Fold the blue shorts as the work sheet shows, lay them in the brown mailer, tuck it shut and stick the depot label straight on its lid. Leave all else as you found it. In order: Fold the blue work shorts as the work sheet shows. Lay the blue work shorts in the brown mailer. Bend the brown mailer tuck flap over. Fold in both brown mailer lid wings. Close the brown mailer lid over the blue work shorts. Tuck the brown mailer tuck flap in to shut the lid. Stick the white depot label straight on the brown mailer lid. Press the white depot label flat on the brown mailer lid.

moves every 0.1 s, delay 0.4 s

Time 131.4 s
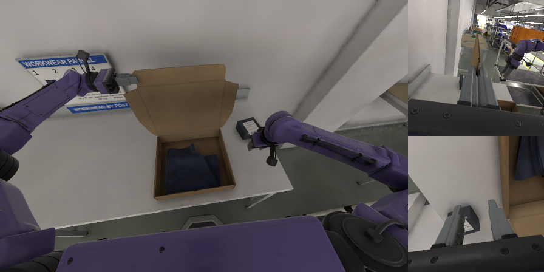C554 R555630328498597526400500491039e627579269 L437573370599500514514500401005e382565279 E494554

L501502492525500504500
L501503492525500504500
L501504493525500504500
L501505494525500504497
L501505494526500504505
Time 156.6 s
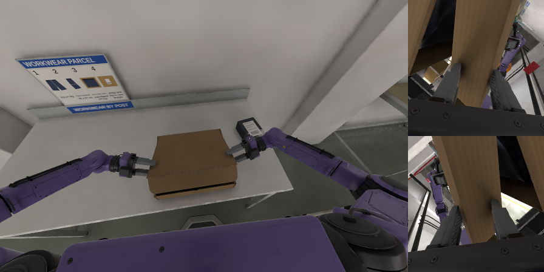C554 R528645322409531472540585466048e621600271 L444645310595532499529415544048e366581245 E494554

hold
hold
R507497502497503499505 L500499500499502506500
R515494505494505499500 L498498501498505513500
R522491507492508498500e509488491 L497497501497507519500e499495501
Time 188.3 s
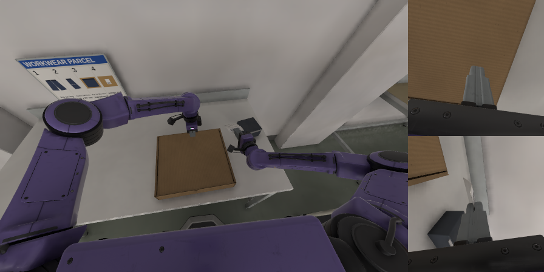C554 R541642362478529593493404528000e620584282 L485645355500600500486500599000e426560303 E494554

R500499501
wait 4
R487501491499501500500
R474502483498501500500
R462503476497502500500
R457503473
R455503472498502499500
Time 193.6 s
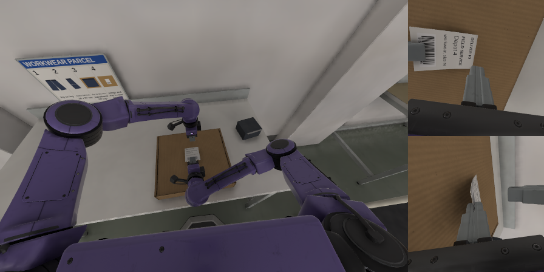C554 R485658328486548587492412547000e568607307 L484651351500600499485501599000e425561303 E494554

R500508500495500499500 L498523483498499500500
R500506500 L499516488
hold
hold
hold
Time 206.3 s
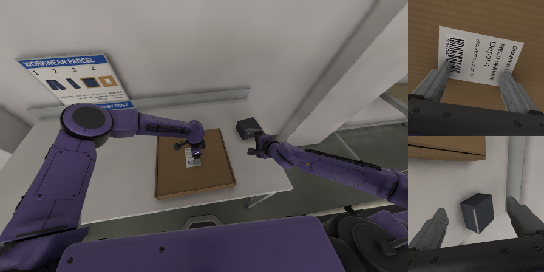C554 R555640345473564572478423560094e631576255 L488667337500600501484499599082e427563303 E494554

hold
hold
hold
hold
L499502500
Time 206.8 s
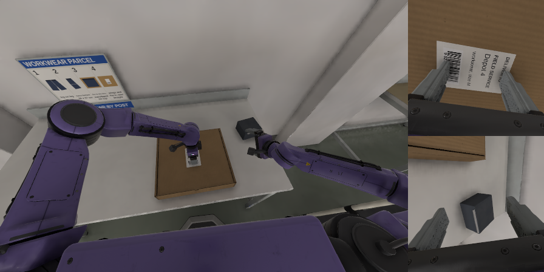C554 R555640345473564572478423560094e631576256 L484666337499600506484494599082e426561303 E494554

L499503500
L499504501
L499505501
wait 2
L499504500501500501500
L499505500
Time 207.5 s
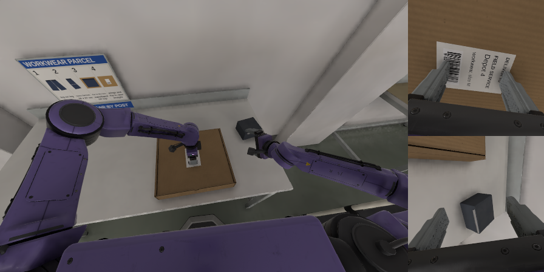C554 R555640345473564572478423560094e631576256 L484667337500600506484494599082e425561303 E494554

hold
hold
hold
hold
hold
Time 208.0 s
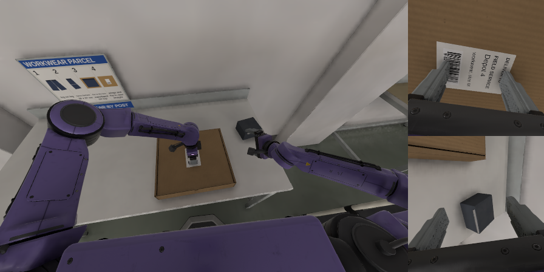C554 R555640345473564572478423560094e631576256 L484667337500600505485495599082e425561303 E494554

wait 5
L499492500
L497479500501500500505
L488465497
L479455494501500500504e473468486
L471452490e466467482
L466452488e461469478
L459458487
L453466485
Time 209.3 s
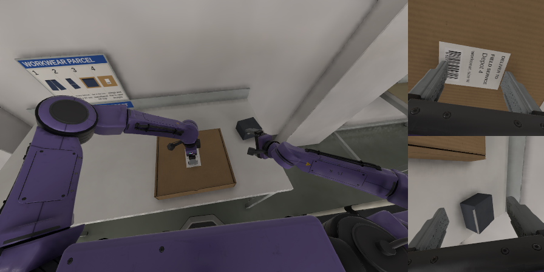C554 R555640345473564572478423560094e631576255 L483661337500600506484494599090e424557302 E494554

L448472483
L445476482e451486464
L443477481e450490460
L443477481499500501503e451494457
L443477482e453497454
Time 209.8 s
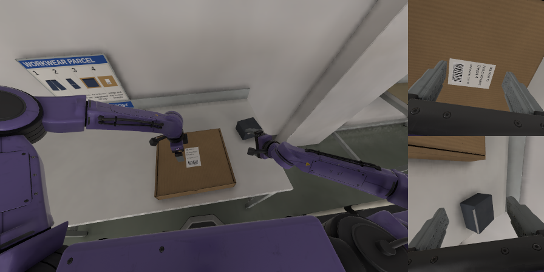C554 R555641345473564572478423560094e631576256 L466644332500600507484493599090e406544291 E494554

L443477482e455501451
L444477482e457505449
L446479482
L460485486
L476491491
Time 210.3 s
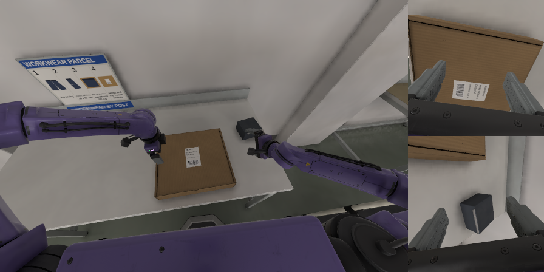C554 R555640345473564572478423560094e631576256 L445635325499600507484493599093e387541275 E494554

hold
hold
hold
hold
hold
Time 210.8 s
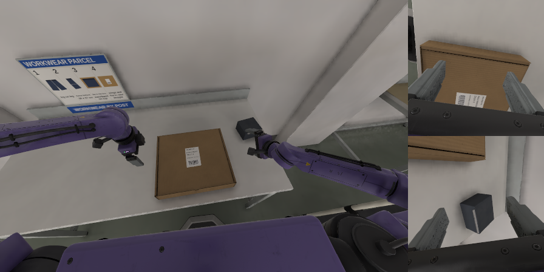C554 R555640345473564572477423560094e631576256 L432630321499600507484493599093e377544262 E494554

hold
L499500500
hold
L499500500
hold
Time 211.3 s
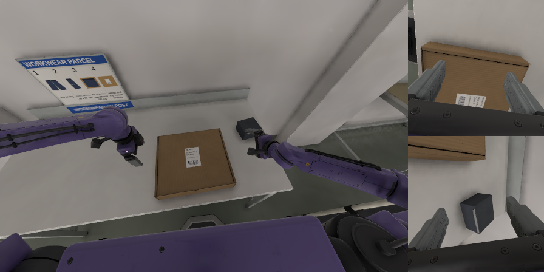C554 R555640345473564572478423560094e631576256 L431629321499600506484494599093e377544262 E494554

hold
hold
hold
hold
hold
hold
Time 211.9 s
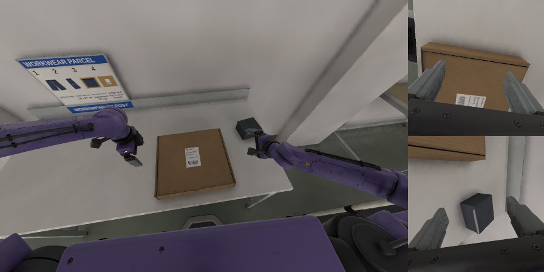C554 R555640345473564572478423560094e631576256 L431629321499600506484494599093e377544261 E494554

hold
hold
hold
hold
hold
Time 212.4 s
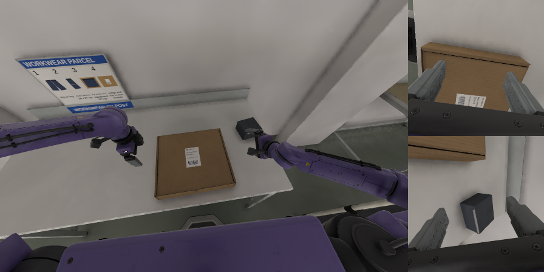C554 R555641345473564572478423560094e631576256 L431629321499600506484494599093e377544261 E494554

hold
hold
hold
hold
hold
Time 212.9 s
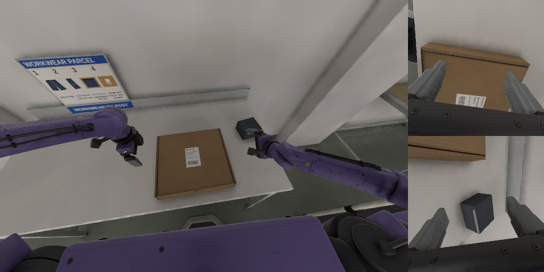C554 R555640345473564572478423560094e631576256 L431629321499600506484494599093e377544261 E494554

done
